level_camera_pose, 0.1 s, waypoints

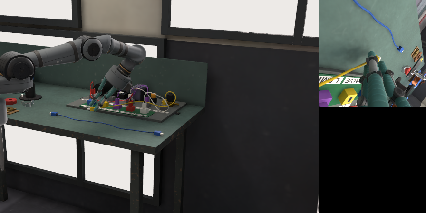R -273 508 1686, -61 79 1, -40 -30 -87, 21. Base. Camera 555, 1 29 96, 100 -3 0
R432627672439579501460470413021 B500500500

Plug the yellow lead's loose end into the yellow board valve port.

R431626672440580501460470414000 B499500500
